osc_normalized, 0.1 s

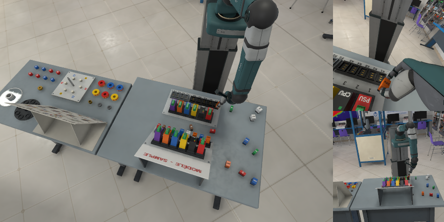R 380 8 77, 9 -38 -92, -88 41 -25, 11, tips 15 28 124, 16 64 125, 7 45 63. Base. Camera 1026 -186 1044, -51 -10 -86, -11 99 -5

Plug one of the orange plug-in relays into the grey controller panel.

[-0.043, -0.013, -0.009, 0.070, 0.078, 0.107, 1.00, 0.000, 0.000, 0.000, 0.000, 0.000, 0.000, 0.000, 0.000, 0.000, 0.000, 0.000, 0.000]
